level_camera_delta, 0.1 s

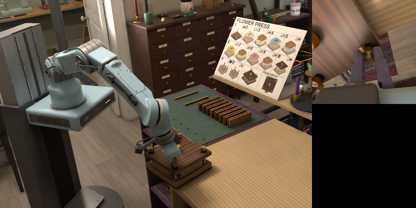R -11 691 1025, 22 97 6, 28 0 -96, 15. Base. Camera 788, -4 42 90, 100 10 0

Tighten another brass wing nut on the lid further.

R500500502501507500485 B500500500
